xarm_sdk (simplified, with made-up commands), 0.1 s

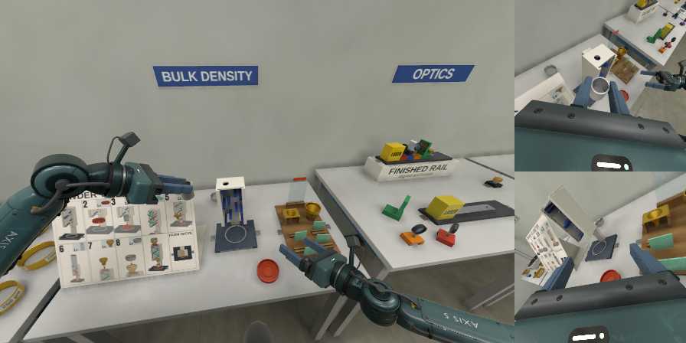R 424 -114 152, 75 62 -24, 50 -77 -41, 102. L 470 192 336, 57 -62 -53, -73 -68 0, 31. Base. Camera 118 0 607, 84 0 -54, 0 -100 0
right.set_servo_cartesian([423.8, -113.7, 151.6, -120.3, -61.8, -23.4])
right.set_gripper_position(788)
left.set_servo_cartesian([470.0, 191.6, 336.4, 179.9, -57.7, -47.1])
left.set_gripper_position(236)
base.move(0.0, 0.0, 0.0)

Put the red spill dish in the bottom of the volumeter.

right.set_servo_cartesian([419.7, -89.8, 109.1, -141.0, -62.4, -6.5])
left.set_servo_cartesian([469.9, 191.7, 336.6, 179.8, -57.8, -46.9])
left.set_gripper_position(197)
base.move(0.0, 0.2, 0.0)
